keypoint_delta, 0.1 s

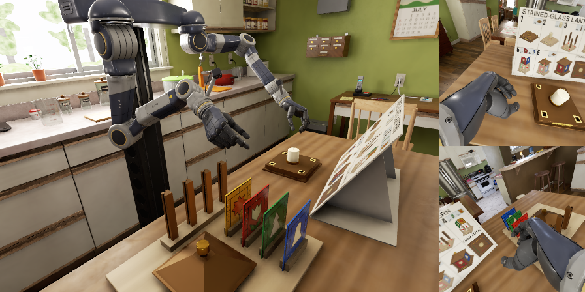R 60 246 622, 79 61 -9, -13 2 -99, 35, tips 15 12 124, 15 80 126, 6 44 74, -10 40 66, -21 39 60. L 314 341 974, -19 73 -65, -96 -1 28, 16, tips 15 -31 124, 21 -62 126, 4 -62 125, -12 -63 122, -28 -65 109. Base. Camera 439, -2 39 92, 100 5 0

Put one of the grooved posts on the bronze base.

R465496477500503470484501474t500500500i500500500m500500499l500500500 L500500500504500499496500501t500500500i500500500m500500500r500500500 B500500500
